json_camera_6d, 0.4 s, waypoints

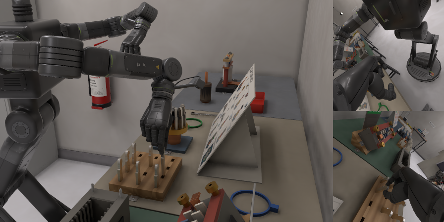R -11 104 883, 2 93 36, -27 35 -90, 4, tips 15 32 124, 16 59 125, 7 44 69, -10 40 60, -21 39 55. L -150 -205 1328, 1 93 35, 55 -30 78, 30, tips 16 -16 107, 16 -78 108, 6 -43 74, -10 -40 66, -21 -39 59. Base. Camera 1430, -1 -93 -36
{"right": {"position": [-0.011, 0.104, 0.883], "rotation": [0.961, 0.083, -0.263, -0.275, 0.349, -0.896], "gripper": 0.004, "thumb": [0.015, 0.032, 0.124], "index": [0.016, 0.059, 0.125], "middle": [0.007, 0.044, 0.069], "ring": [-0.010, 0.040, 0.060], "little": [-0.021, 0.039, 0.055]}, "left": {"position": [-0.150, -0.205, 1.328], "rotation": [-0.834, -0.186, 0.520, 0.552, -0.303, 0.777], "gripper": 0.030, "thumb": [0.016, -0.016, 0.107], "index": [0.016, -0.078, 0.108], "middle": [0.006, -0.043, 0.074], "ring": [-0.010, -0.040, 0.066], "little": [-0.021, -0.039, 0.059]}, "base": [0.000, 0.000, 0.000]}

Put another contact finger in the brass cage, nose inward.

{"right": {"position": [-0.002, 0.011, 0.915], "rotation": [0.923, -0.156, 0.352, 0.385, 0.319, -0.866], "gripper": 0.000, "thumb": [0.017, 0.047, 0.119], "index": [0.018, 0.044, 0.119], "middle": [0.007, 0.044, 0.065], "ring": [-0.010, 0.041, 0.058], "little": [-0.021, 0.040, 0.052]}, "left": {"position": [-0.151, -0.205, 1.328], "rotation": [-0.834, -0.186, 0.520, 0.552, -0.302, 0.777], "gripper": 0.030, "thumb": [0.016, -0.016, 0.107], "index": [0.016, -0.078, 0.108], "middle": [0.006, -0.043, 0.073], "ring": [-0.010, -0.040, 0.066], "little": [-0.021, -0.039, 0.060]}, "base": [0.000, 0.000, 0.000]}
